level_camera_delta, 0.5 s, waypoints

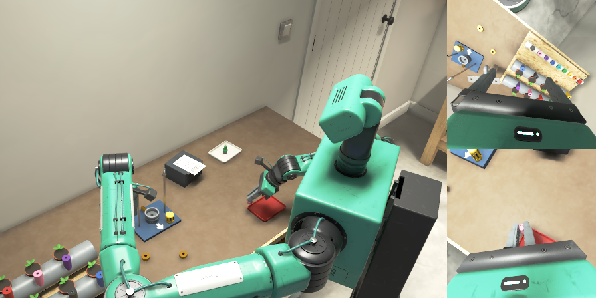R 195 1263 1343, -57 82 9, 17 1 99, 11. L -212 996 917, 0 100 0, -41 0 -91, 110. Base. Camera 1346, 4 61 79, 100 -7 0

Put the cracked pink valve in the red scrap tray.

R574523522499485499497 L500500501 B500500500
